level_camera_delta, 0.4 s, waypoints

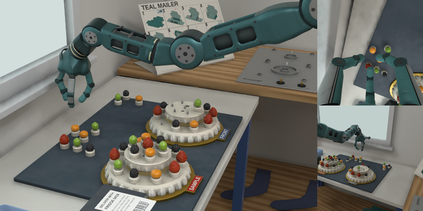R -253 550 1304, -11 99 6, 86 13 -49, 34, tips 0 -25 152, 22 13 152, -22 13 153. Base. Camera 684, 0 40 92, 100 -1 0

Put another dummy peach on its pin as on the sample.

R501568501500500500501t500499500i501500500m499500500 B500500500
